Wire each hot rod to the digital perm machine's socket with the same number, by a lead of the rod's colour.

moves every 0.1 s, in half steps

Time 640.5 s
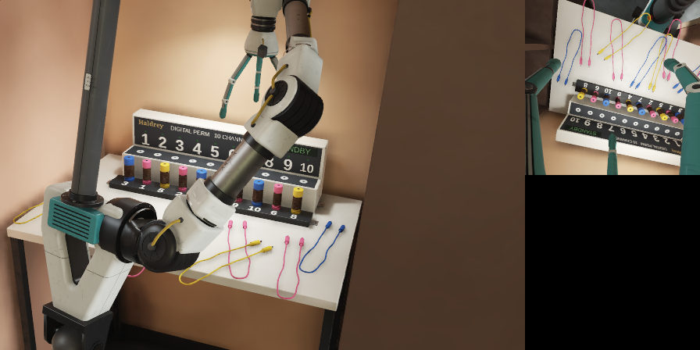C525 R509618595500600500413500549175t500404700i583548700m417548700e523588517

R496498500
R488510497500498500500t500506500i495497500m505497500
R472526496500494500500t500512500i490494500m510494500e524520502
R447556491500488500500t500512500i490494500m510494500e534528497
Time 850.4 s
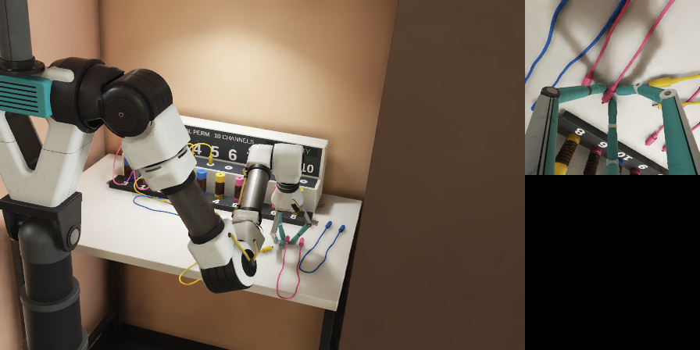C525 R537713595508596526401504515020t500482699i509507696m484509700e498669496

R496528500t500503501i503500504
Rt500503501i503500504m504497500
Rt500504500i502499503m505497500
Rt500499501i507502503
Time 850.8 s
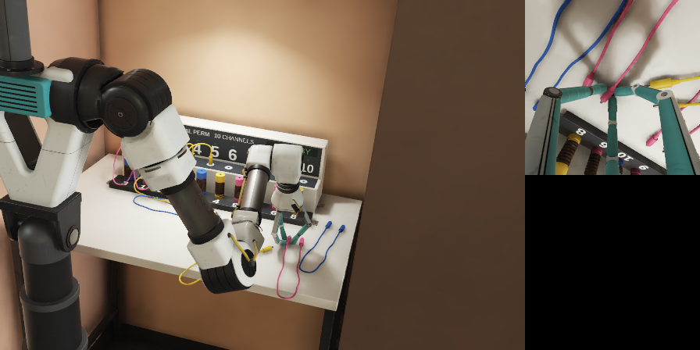C525 R537712595509596526401505515012t500484699i506506697m490506700e498669495

Ri505501502m501499499
Rt500510497i493493498m514492494
Rt500521492i480486491m527484486
Rt500529488i471481484m534480480
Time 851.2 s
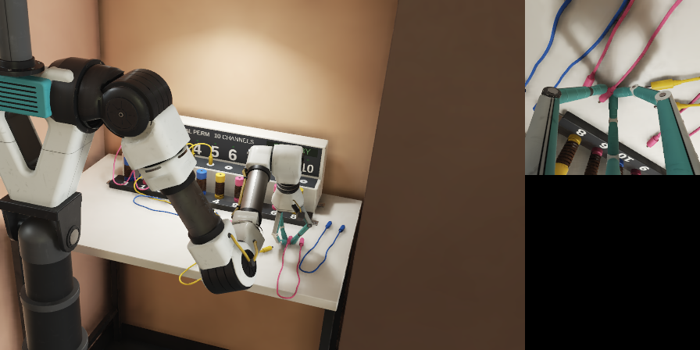C525 R537713595509596526401505515006t500484697i504505696m495504697e498669495

hold
Rm530481482
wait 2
R490522501
R490516501
R490504501
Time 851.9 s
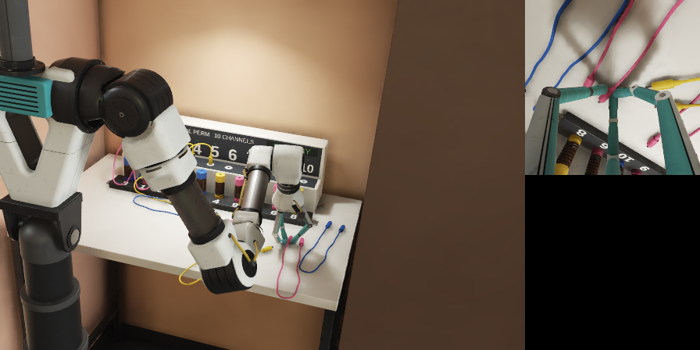C525 R537713595509596526401505515005t500485697i503505696m496504697e498669495

R490486501e499500506
R490468499e503498510
R492456499
R496458498t500520493i481486490m522485488
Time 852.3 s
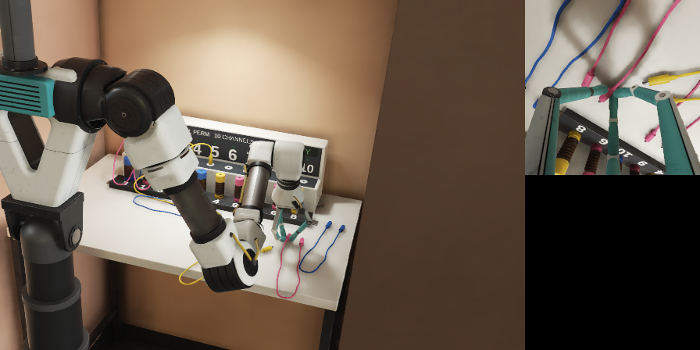C525 R536710595507597525401503514005t500486697i504505696m496504697e498669496

R498472498t500518495i483487492m520486490
hold
Rm520486489
hold
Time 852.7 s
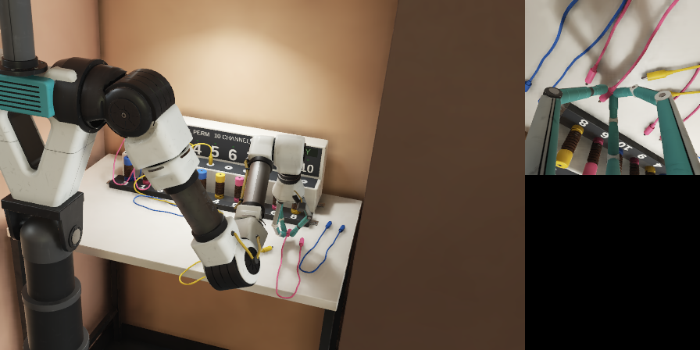C525 R536707595507597525401503515006t500485698i504505696m496505698e499669497

hold
R496478500504516502500
R494452501507534507500
R490410503513566515500
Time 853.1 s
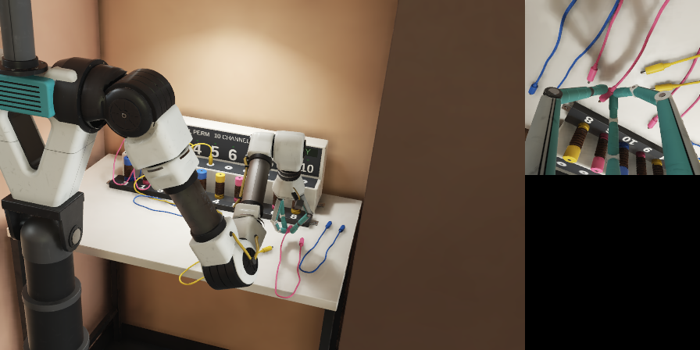C525 R536704595507596526402501522006t500485698i504505696m496505698e498669498

R486378505518592522500e492502543
R485354507522610528500e525482534
R486346505525618532500t500522492i479486489m524484487e560464521
R481350508527618536500t500525490i475484486m527482484e571454520
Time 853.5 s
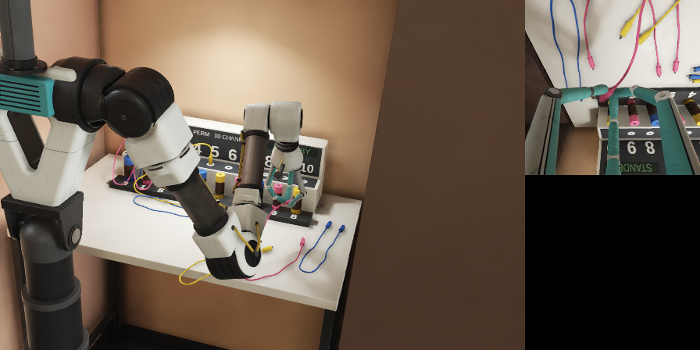C525 R534679597511594534438480576005t500486698i504505696m496505698e499668504

R475360516527616538500t500527489i472482484m530480482e579448519
R461380533529616541500t500525490i475483486m527482484e572446524
R450398548530616543500t500525490i474482485m528481483e559450533
R430426568532616547500t500519493i482487490m521485488e525470554
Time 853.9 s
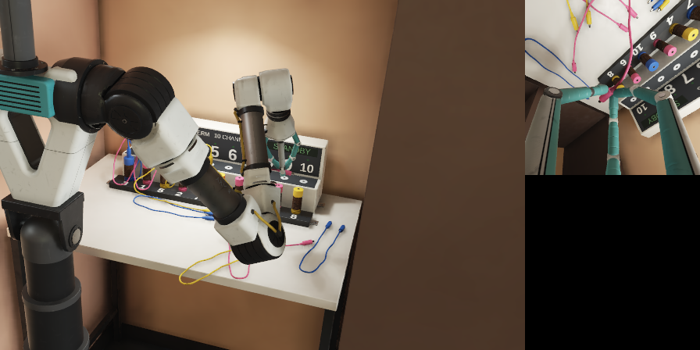C525 R529659603515590540504459591005t500486698i504505696m496505698e511659509

R416448587534616549500t500518493i483487491m520486489e496486572
R403472602536614551500t500520493i481486490m522485488e484492575
R398490612540612554500t500519493i482487491m521486489e485492563
R400510616554598551500m520486489e457524528
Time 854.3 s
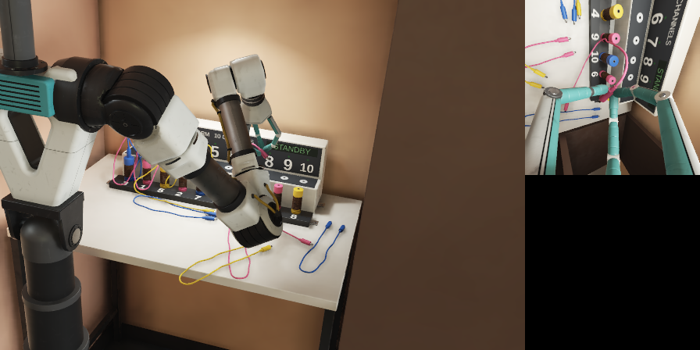C525 R515654618518587547562453563006t500486698i504505696m496505698e510657522

R402530616572584546500t500522492i479485489m524484487
R406548616589568540500t500524490i475484486m527482484e349606453
R412562615597558536500t500527489i472482484m530480482
R422568610599546535500
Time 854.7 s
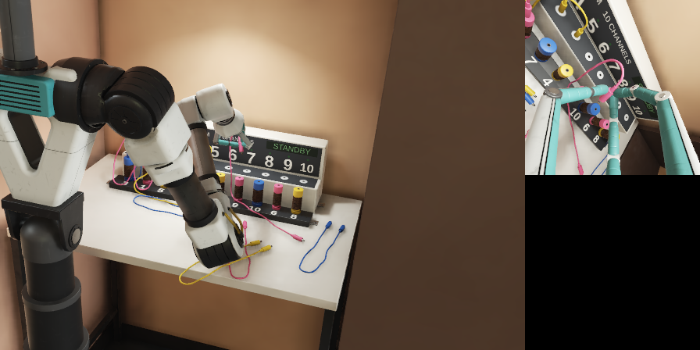C525 R499660643525561575592460501005t500486698i503505696m496505698e490670519

R431572602595536534500
R446572586578524527500
R464570571553512517500
R483566557529506509500e424506501
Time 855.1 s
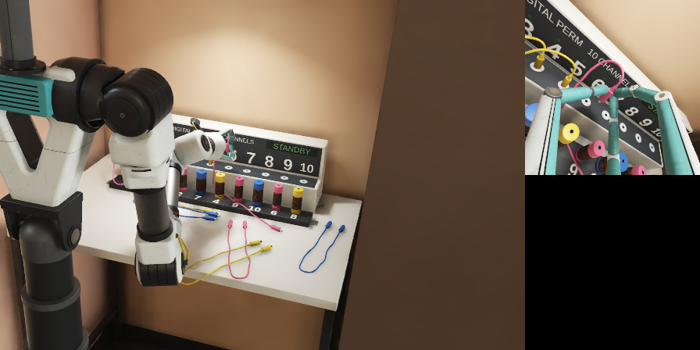C525 R491670660530530591595480476005t500486698i503505696m496505698e460680510

R498562550t500525490i475483485m528481483
R505552539t500518493i483487491m520486489
R506538529
R503522514
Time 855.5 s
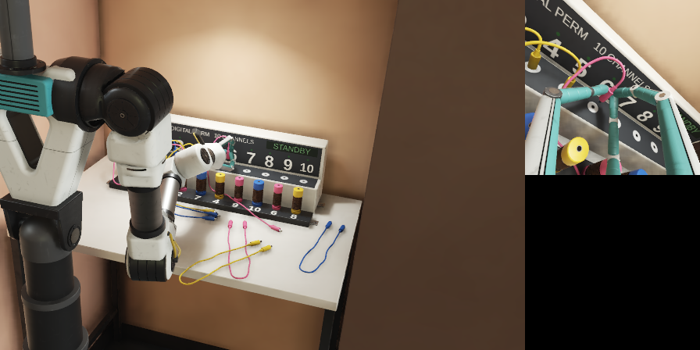C525 R491678666530527591595482474006t500486698i504505696m496505698e454679513

hold
hold
hold
R498506500500500498500
